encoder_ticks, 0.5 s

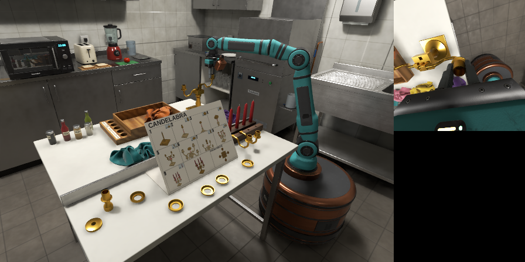R joints -12 12 77 0 91 -153, 766 147 232, -1 0 -100, -26 -97 0, 28. Base. Camera -102 1548 663, 51 -72 -47, -81 -59 2
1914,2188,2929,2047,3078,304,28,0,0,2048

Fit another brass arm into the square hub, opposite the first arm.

1910,2188,2935,2039,3071,307,0,0,0,2048
